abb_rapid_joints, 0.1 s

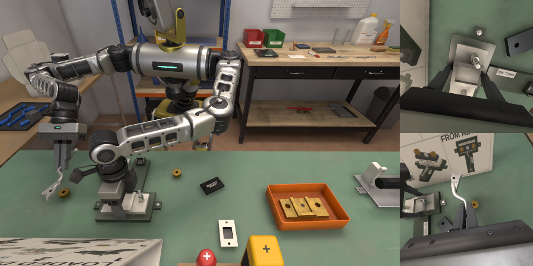R joints 75 59 -74 122 -127 71 54, 501 -201 968, 63 12 -76, 20 -98 0, 5. L joints 82 2 -83 57 -101 91 -25, 529 -7 889, 0 0 -100, -98 -19 0, 72. Torso joints 382. Base. Camera 811 259 1384, -78 -15 -60, -19 98 0
T_ROB_R: MoveAbsJ [74.8,59.2,-74.1,121.9,-126.8,71.0,53.6], vmax, fine, tool0;
T_ROB_R: g_MoveTo 4.7;
T_ROB_L: MoveAbsJ [81.6,2.4,-82.7,57.3,-100.8,91.2,-24.5], vmax, fine, tool0;
T_ROB_L: g_MoveTo 72.2;
Set_torso [382.5];
Set_base [0.0,0.0,0.0];

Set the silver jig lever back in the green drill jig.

T_ROB_R: MoveAbsJ [74.8,58.6,-74.2,122.4,-127.3,71.7,54.6], vmax, fine, tool0;
T_ROB_R: g_MoveTo 0.0;
T_ROB_L: MoveAbsJ [82.1,2.5,-82.4,57.4,-100.4,91.8,-24.5], vmax, fine, tool0;
